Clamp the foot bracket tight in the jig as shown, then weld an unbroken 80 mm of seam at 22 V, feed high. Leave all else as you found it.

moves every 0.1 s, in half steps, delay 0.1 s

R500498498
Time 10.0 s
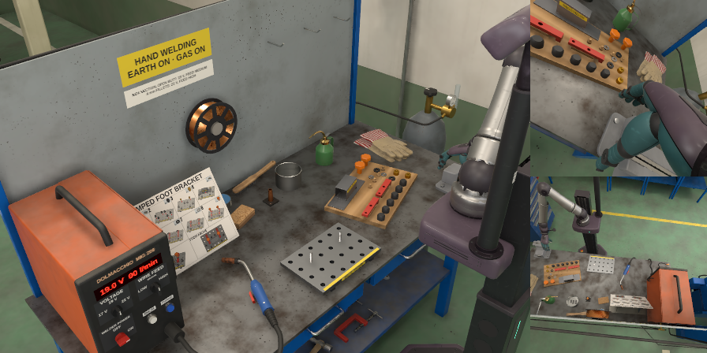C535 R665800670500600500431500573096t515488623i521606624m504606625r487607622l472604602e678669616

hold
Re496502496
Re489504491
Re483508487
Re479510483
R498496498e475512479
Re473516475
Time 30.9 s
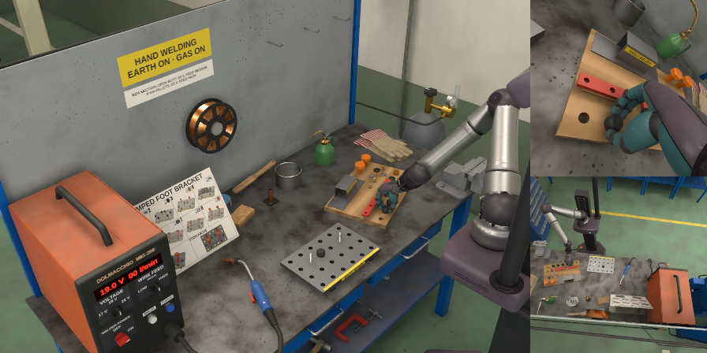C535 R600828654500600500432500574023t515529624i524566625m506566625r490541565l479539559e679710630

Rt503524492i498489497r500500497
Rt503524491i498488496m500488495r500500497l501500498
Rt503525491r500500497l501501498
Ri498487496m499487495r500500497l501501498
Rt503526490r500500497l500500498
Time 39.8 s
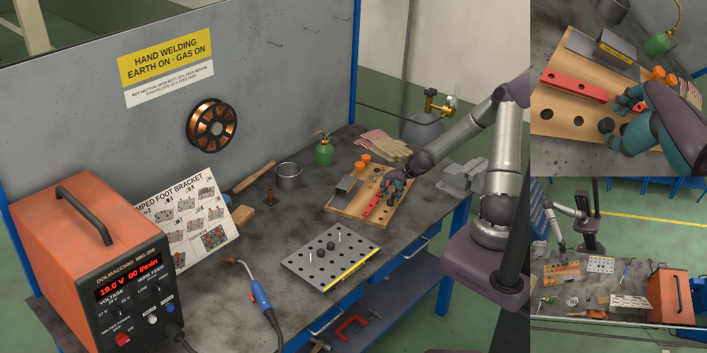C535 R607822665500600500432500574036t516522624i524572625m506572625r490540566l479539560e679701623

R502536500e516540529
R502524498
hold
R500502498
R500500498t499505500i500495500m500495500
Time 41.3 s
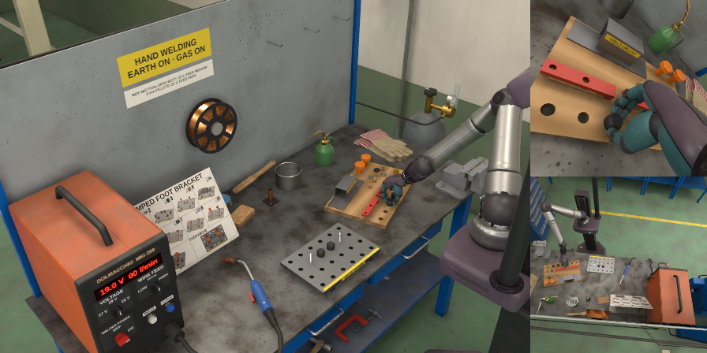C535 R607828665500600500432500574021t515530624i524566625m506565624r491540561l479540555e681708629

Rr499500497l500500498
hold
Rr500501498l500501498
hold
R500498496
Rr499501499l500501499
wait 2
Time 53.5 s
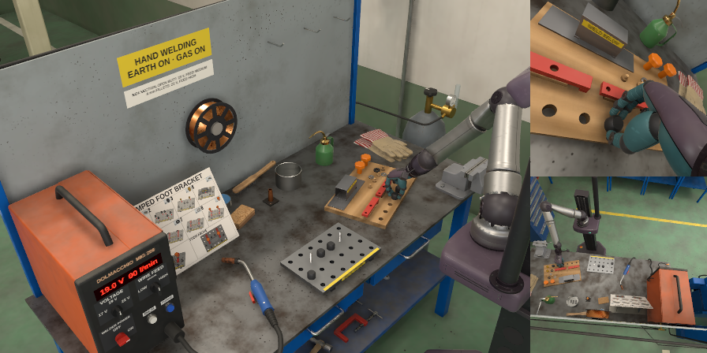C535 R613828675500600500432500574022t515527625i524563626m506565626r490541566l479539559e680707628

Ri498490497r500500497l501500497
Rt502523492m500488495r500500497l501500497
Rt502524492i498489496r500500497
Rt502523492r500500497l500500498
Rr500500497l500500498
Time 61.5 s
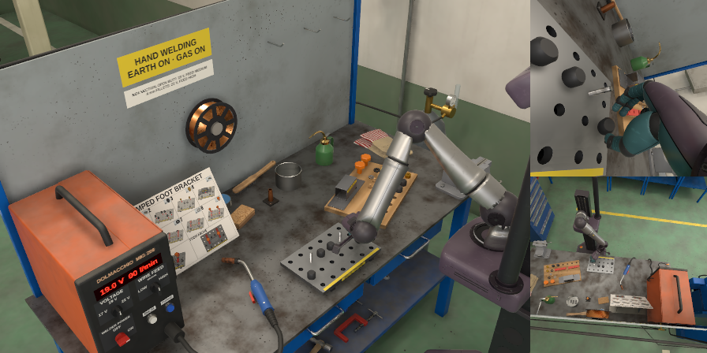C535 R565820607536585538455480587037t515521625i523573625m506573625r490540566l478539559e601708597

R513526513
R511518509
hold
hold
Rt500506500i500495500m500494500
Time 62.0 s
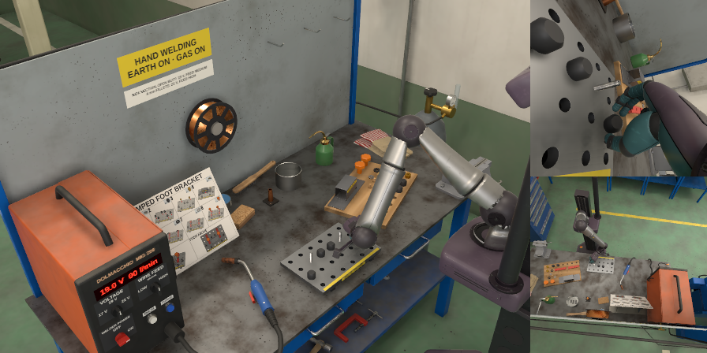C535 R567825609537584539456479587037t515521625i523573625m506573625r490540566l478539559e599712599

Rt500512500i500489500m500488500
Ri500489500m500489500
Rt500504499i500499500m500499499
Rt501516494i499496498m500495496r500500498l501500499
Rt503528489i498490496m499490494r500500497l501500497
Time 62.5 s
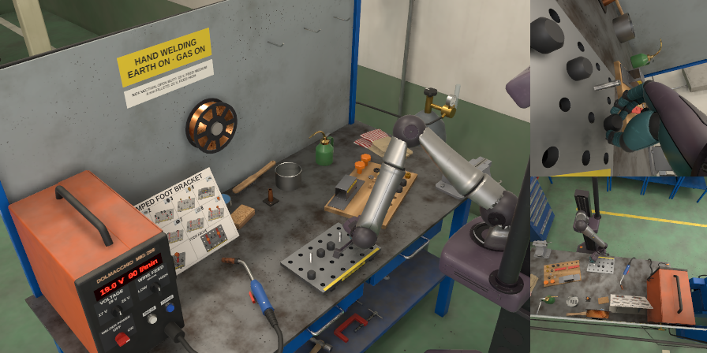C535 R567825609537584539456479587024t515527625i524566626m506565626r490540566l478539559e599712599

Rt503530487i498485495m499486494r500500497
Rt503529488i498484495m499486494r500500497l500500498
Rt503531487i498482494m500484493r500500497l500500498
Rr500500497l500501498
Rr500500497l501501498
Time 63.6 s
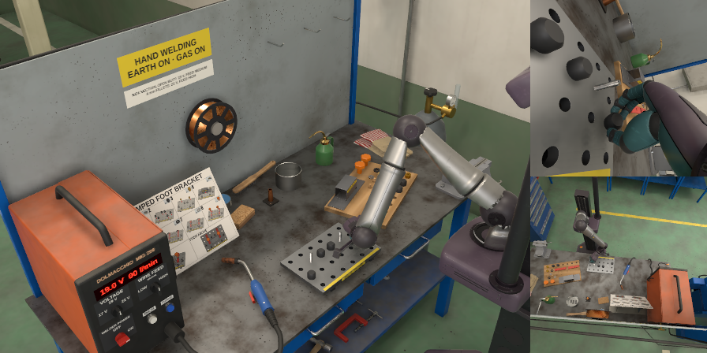C535 R567824608537584539456479587020t516530624i524566625m506565624r490541557l479541552e599711598

R504486500494500506500
R506490502489500511500
R508490506483500517500i497482494r500502499
R510492507477500521500
R513492509473500525500
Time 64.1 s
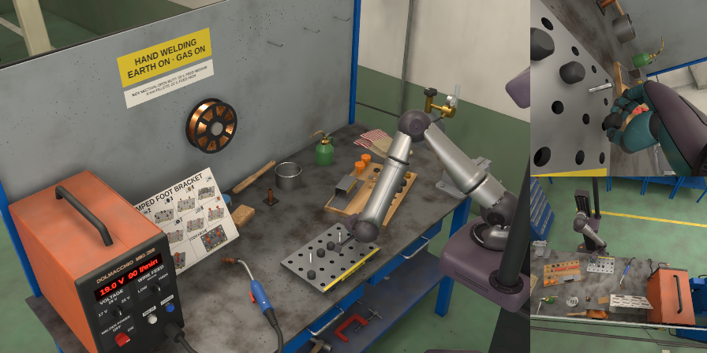C535 R567822608532588534457482588020t516531624i525567625m505564624r490542556l478542551e603708600

R515494511471500528500e568466539
R515494511469500530500e574468540
R515494511468500530500
R515494509469500528500
R513494509473500525500
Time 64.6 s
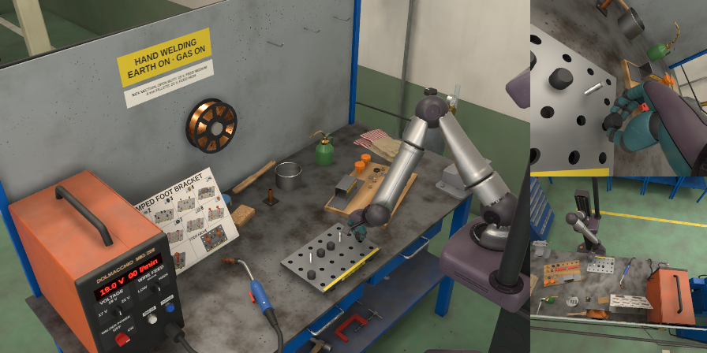C535 R568821610513598514460493591020t516531624i525566625m505564624r490543556l478542551e618700608

R510494507477500521500
R510496505483500517500t502531487
R508496504489500513500
hold
hold
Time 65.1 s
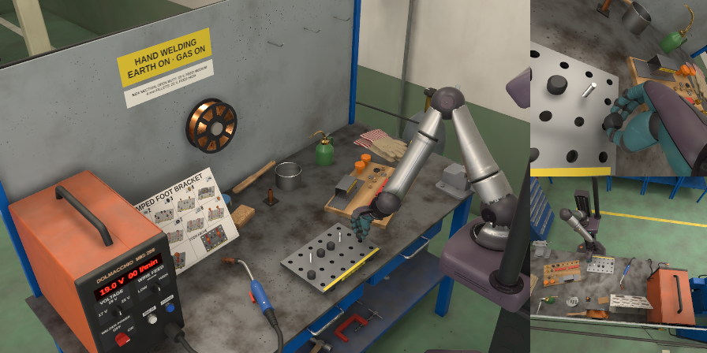C535 R570821611498600498460501592020t515531624i525566625m505564625r490543556l478542551e629697612

hold
R502504500
R502510502
R500518502
R502520500
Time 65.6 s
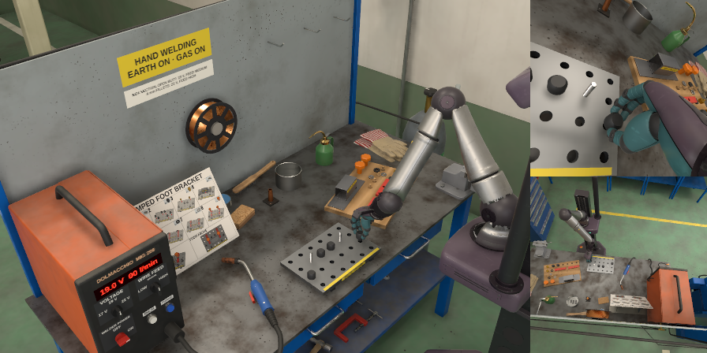C535 R570822611497600497460501592020t515531624i525566625m505564625r490543556l478542551e629697612

R502522500
R502522500t502530487i496482493
R502516500m501487494
hold
Rt503532487m501487495
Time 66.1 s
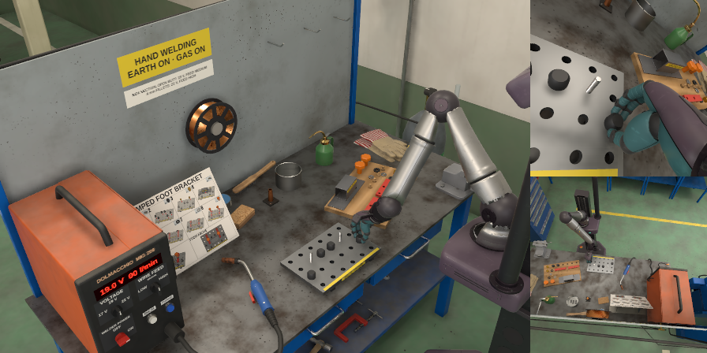C535 R570826611497600497460501592020t514530624i523566625m505564624r490543556l478542551e626701615

hold
hold
Rt501517495i499491498m500493498
Rt500500499i500500501m500499500
R502502500t500498500i500502500m500502500
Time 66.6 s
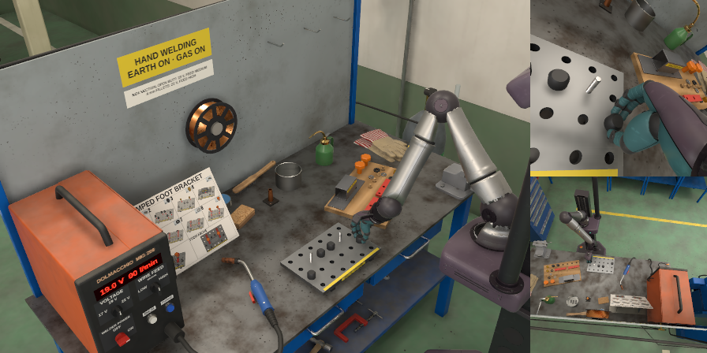C535 R570826611497600497460501592021t514529624i523566625m505564625r490543556l478542551e626701615

Rt500497500i500504500m500504500
Rt500494500i500507500m500507500r500499502l500499502
Rt501494500r500496503l500499504
Rt501497500i500501500m501504500r500499505l500499503
Rr500499503l501497503
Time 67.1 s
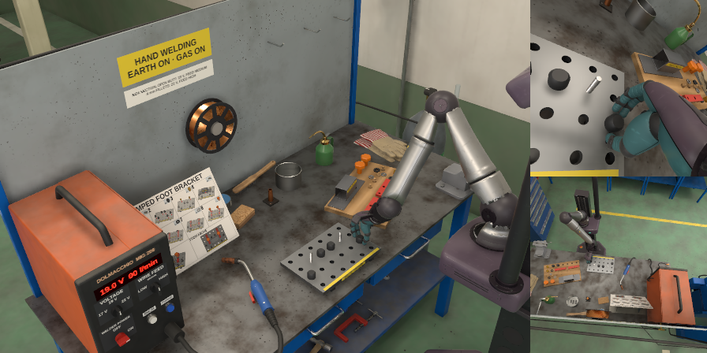C535 R569827611497600497460501592036t515521624i523573625m505571625r490541558l478541554e626701615

R502488500i500499500r500501505l501498503
R502470500l501499503
R506446504
R511424511r500500502l500500501
R526422533500496500500l500500501
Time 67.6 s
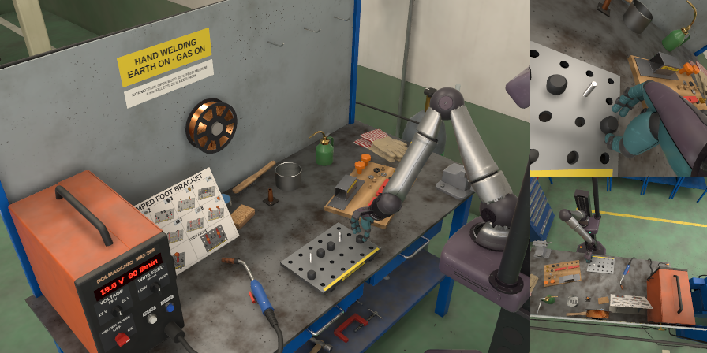C535 R570821612497600497460501592036t515521624i523572625m506572625r490541564l479539558e628698613

R545442566500492500500r500499501e589448475
R563468593500488500500r500499501l500501501e590466491
R572486606500486498500e582480502
R574494610502486498500
R576498608502486500500
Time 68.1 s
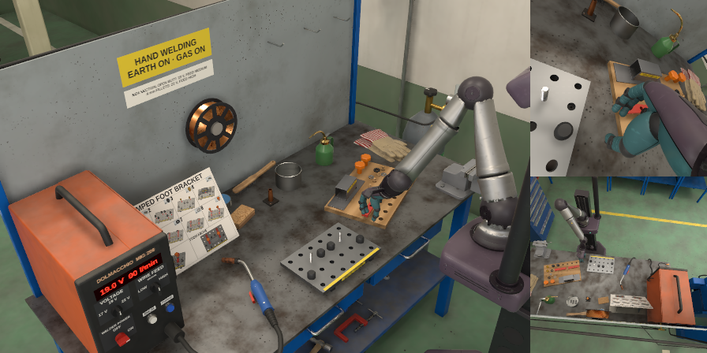C535 R580812628498600497454502589036t515521624i523572625m506572625r490540566l478539559e646688608

R576498610502486500500
R576498610502486500500
R576498610502486500500
R576500610502486500500
R576500610502486500500
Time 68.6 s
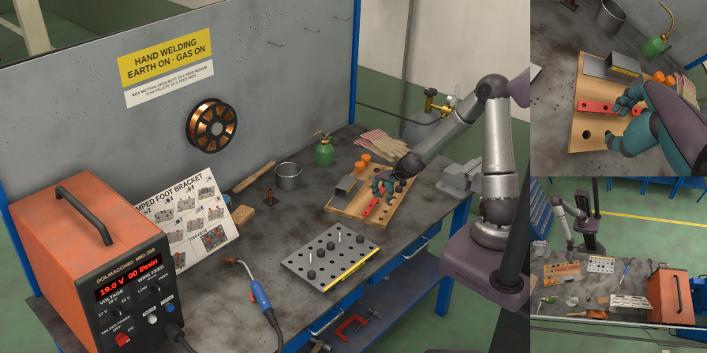C535 R596812652499600498444501583036t515521624i523572625m506572625r490540566l478539559e660687610

R574498608502486500500
R574498608502486498500
R574500608502486498500
R569512601502488500500
R559528587502490500500e535544550
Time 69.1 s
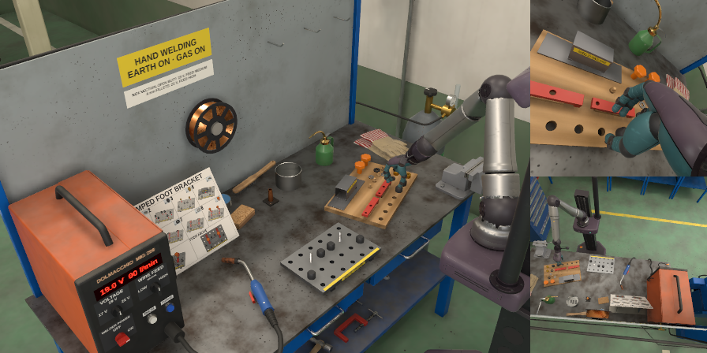C535 R612812676500600499436501577036t515521624i523572625m506572625r490540566l478539559e665690613

R545542564502492500500e543552554
R528546539e541550548
R513540515e530538534
R504522504e517522519
Re508510508
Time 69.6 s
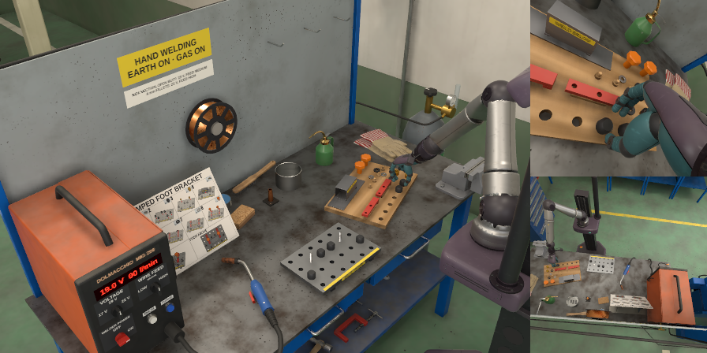C535 R620821687500600499432501573036t515521624i523572625m506572625r490540566l478539559e671699623

hold
hold
hold
R500512498
R500526500
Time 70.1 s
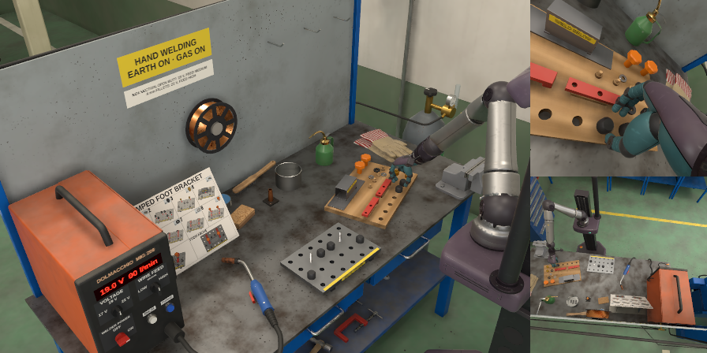C535 R620821687500600500432500574036t515521624i523572625m506572625r490540566l478539559e672700624

R500538500
R500536500
R500524498
hold
R502504498
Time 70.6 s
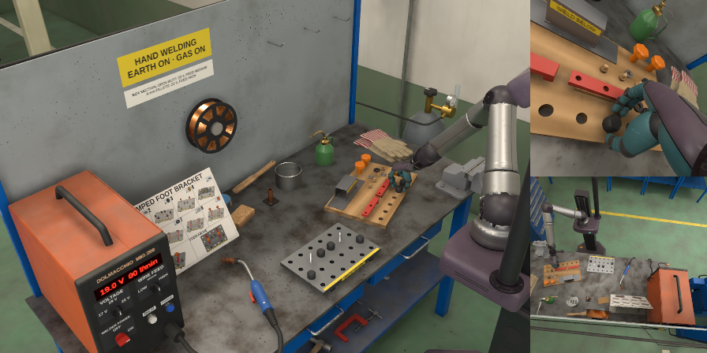C535 R620828687500600499432500574036t515521624i523572625m506572625r490540566l478539559e676706628

Rt500505500i500495500m500495500
Rt500511500i500489500m500489500
Rt500508500i500492500m500492500
Rt501507498i500497499m500499499r500500499l501500499
Rt502519494i499492497m499496497r500500497l501500498
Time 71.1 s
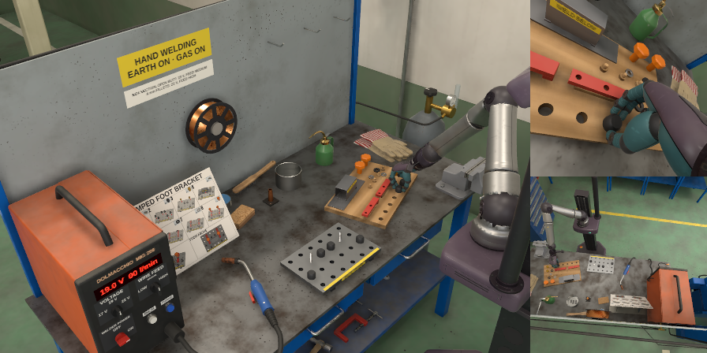C535 R620828687500600500432500574024t515527625i524566626m506564625r490540566l478539559e676706629

Rt504531487i498486494m499489494l501500497
Rt504530488i497483494m499488495r500500497
Rt503527489i497482494m500488495r500500497l501500498
Rt502520494i498485496m500491498r500500497l500500498
Rr500500497l500500498
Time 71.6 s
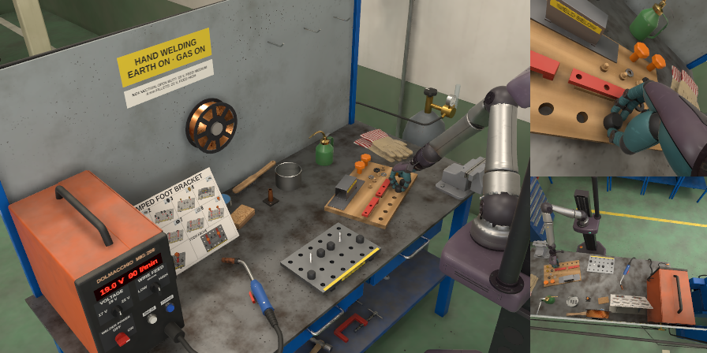C535 R620828687500600500432500574020t515530623i524567625m505564624r490540561l479539556e676707629

Rt502521493r500500497l500500498
Rl500501498
hold
Rm501493497r500501498l500501498
hold
R500498496
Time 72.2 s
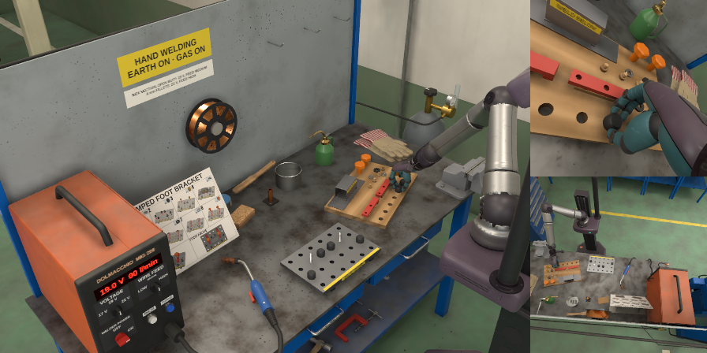C535 R620828687500600500432500574020t515529624i524566625m506563624r490540558l479540552e676707629

Rr499501499l500501499
R500498496
hold
Rr500502500
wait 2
R500484496
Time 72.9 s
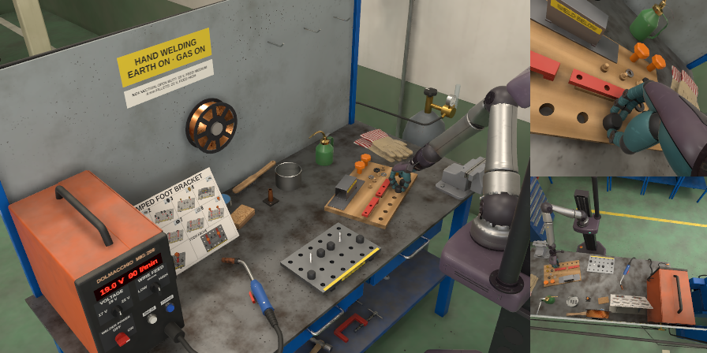C535 R620828687500600500432500574021t515529624i524566625m506564624r490543556l478542551e676706629

R500470496
R500452498
R500442496
R496424492t504523492i497485495m499491496
R489414481t505527490i497483494m499490496
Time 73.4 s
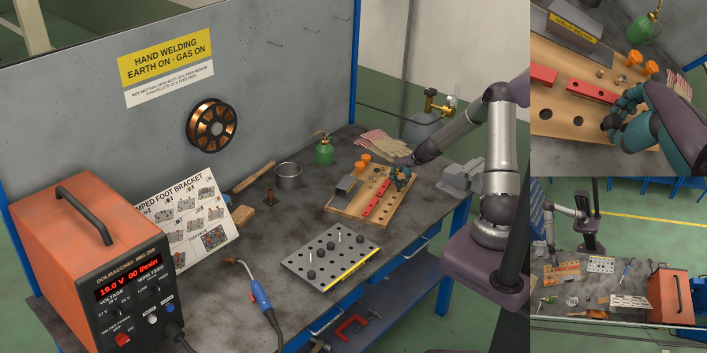C535 R619820687500600500432500574021t514530624i524566625m506564624r490543556l478542551e673701624

R471424451t505530488i497481493m499488495
R452446422t505531487i497480493
R439470401
R432486393
R430496389
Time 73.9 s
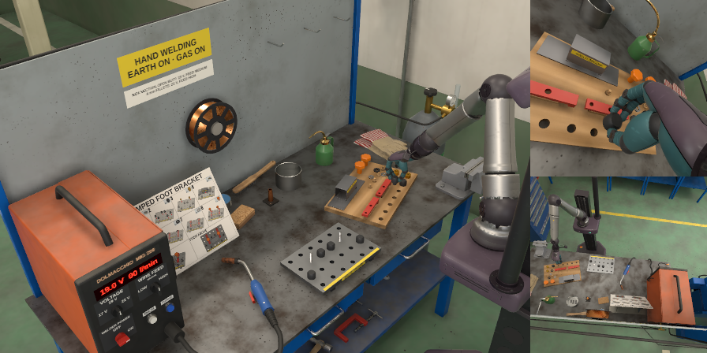C535 R611808673500600500432500574020t515530624i525566625m505563624r490543556l478542551e664688611

R430498387
R430500387e487488483
R432498387e477488483
R430498387t504529488m501489495e467490484
R430498389e459492484
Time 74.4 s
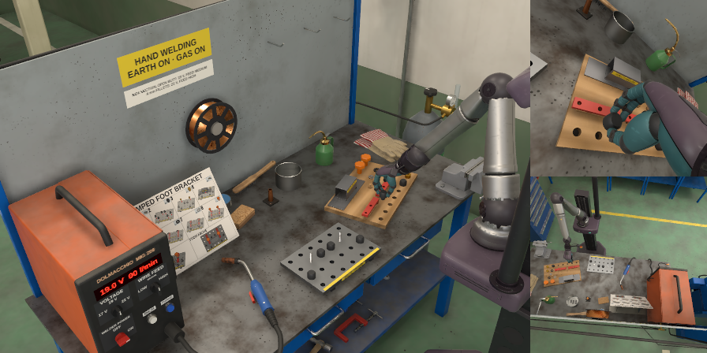C535 R595808650500600500432500574019t515530624i525566625m505563624r490543556l478542551e661685606

R430498389e453494482
R432498389e449498483
R432498389m500490496e447500487
R432498389e443504489
R432500389
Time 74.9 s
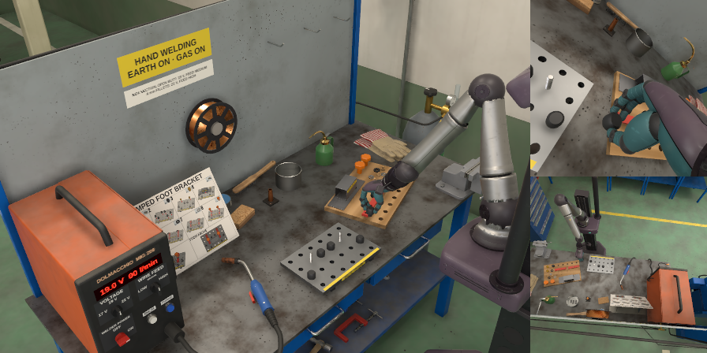C535 R579808626500600500432500574020t515530624i525566625m506563624r490543556l478542551e652683603

R430500389t504528489
R430498389
R430496389
R432498389
R432498389
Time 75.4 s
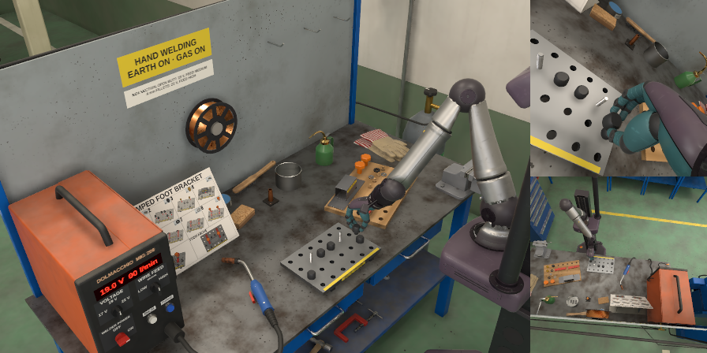C535 R563808602500600500432500574020t515530624i525566625m507563624r490543556l478542551e638686601

R432498389
R432498389e417536484
R432504391e413542480
R436516395e411548477
R447536415e411554477
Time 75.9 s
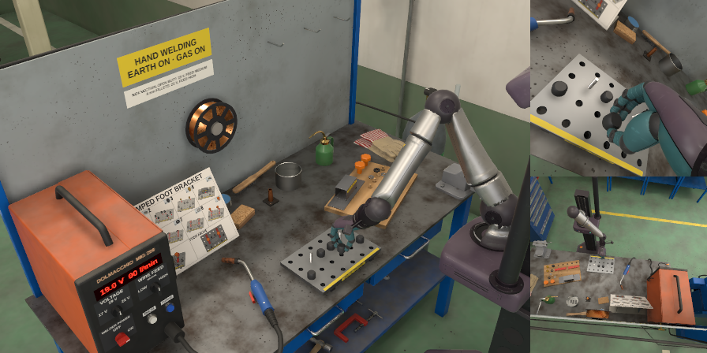C535 R548808579500600500432500574020t515530624i525566625m507563624r490543556l478542551e620692598

R463556436e417558482
R480560465e435554489
R493554482
R500532494
hold
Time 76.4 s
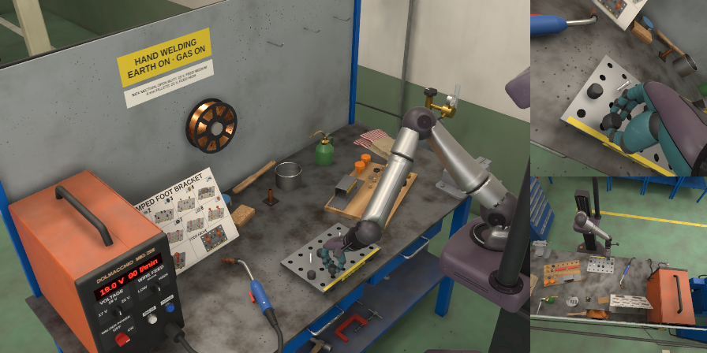C535 R541820568500600500432500574020t515530624i525566625m507563624r490543556l478542551e604703595

R502502500
hold
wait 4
R504496502
hold
hold
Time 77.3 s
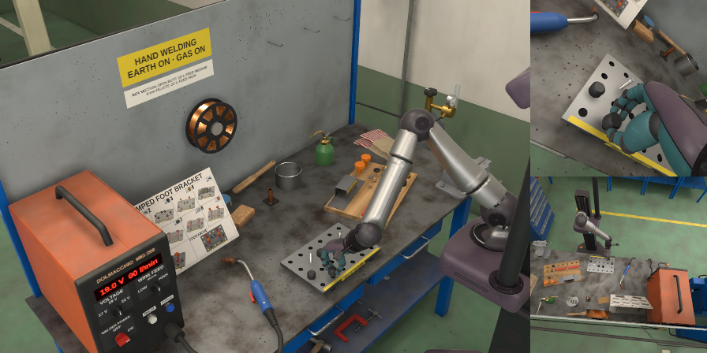C535 R541821568500600500432500574020t515530624i525566625m507563624r490543556l478542551e603705594

hold
R504502502
R506508504
R506516504t504527489m500491496
R506520502
R504522500
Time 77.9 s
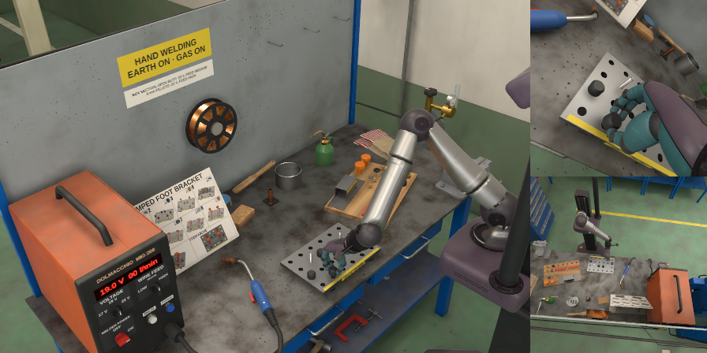C535 R542822568500600500432500574020t515530624i525566625m507563624r490543556l478542551e603705595

R502522500
R502514500
hold
hold
R502502500t503522492i496484494m499493497
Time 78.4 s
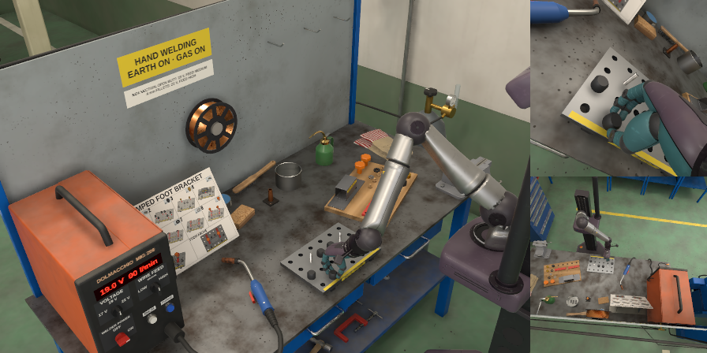C535 R542826569500600500432500574020t515530624i525566625m507563624r490543556l478542551e600708595

Rt501508498i498495498m500498499
Rt500499500i500501500m500501500
R504500500t500497500i501503500m501504500
Rt500496500i501505500m501505500
Rt500493500i500506500m500508501r500498503l500498504
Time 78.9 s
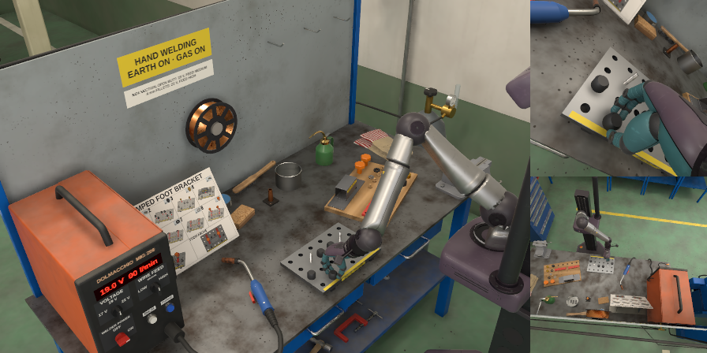C535 R542826569500600500432500574025t515527624i525568625m507565624r490543556l478542551e600708595

Rt500495500i499503500m499505501r500499503l500499503
Ri499500500r500498506l501498506
R502494500r500500504l501499504
R502478500r500500504l500500503
R504456502r500500502l500500502
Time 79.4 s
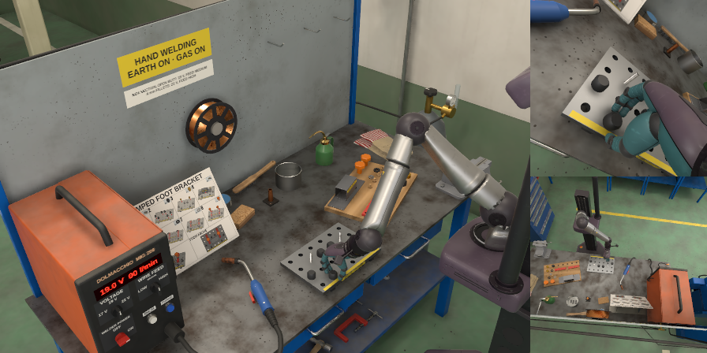C535 R542826568500600500432500574036t515522624i524572625m506572625r490541562l479539557e600708595

R511432511r500500502
R519420525e563444509
R539434556r500499501l501500501e577444522
R557458585r500499501e584450530
R572480606e586456532
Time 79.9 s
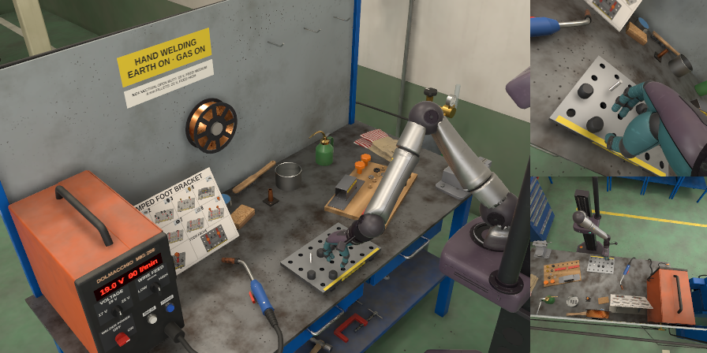C535 R544814572500600500432500574036t515521624i524572625m506572625r490541565l479539559e611698596

R576492612r500500501e586462530
R578496614e583468526
R578500614e581472522
R578500614e579476518
R578500614
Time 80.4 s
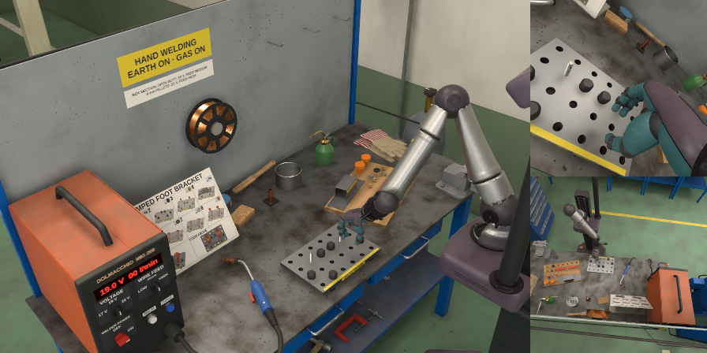C535 R560811596500600500432500574036t515521624i524572625m506572625r490540566l479539559e629690602

R576498614
R578498614
R578498614
R578500614
R576500614
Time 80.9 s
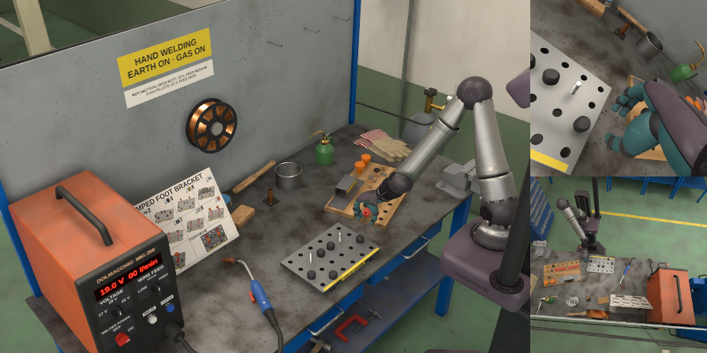C535 R576811621500600499432500573036t515521624i524572625m506572625r490540566l479539559e646686605

R576498614
R576498614
R576498614
R576500614
R576500614
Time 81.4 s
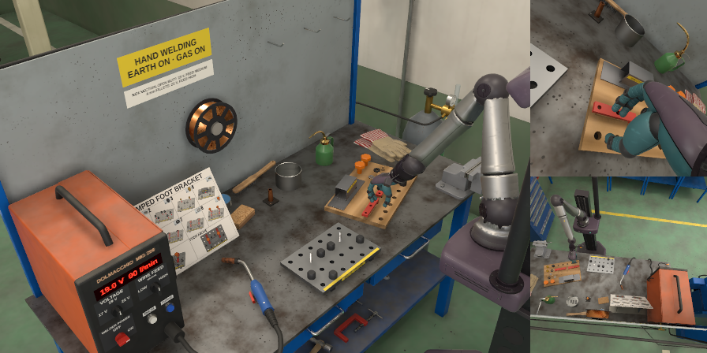C535 R592811646500600499432500574036t515521624i524572625m506572625r490540566l479539559e659687609

R578498614
R578498612
R576498612
R574498612e517522527
R574500614e516528533
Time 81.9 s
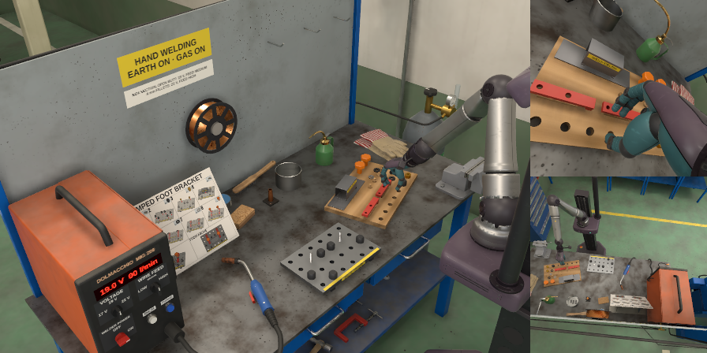C535 R609812671500600499432500573036t515521624i524572625m506572625r490540566l479539559e666690613

R576504610e510532536
R567520599e508540544
R554536581e513548549
R537546552
R522546529
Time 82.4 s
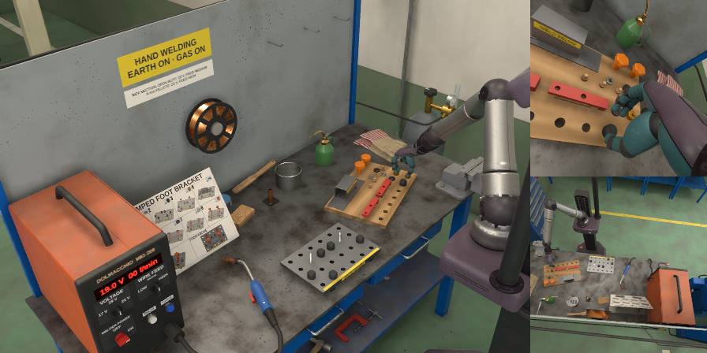C535 R623815694500600499432501573036t515521624i524572625m506572625r490540566l479539559e668697622

R509532510
hold
hold
hold
hold
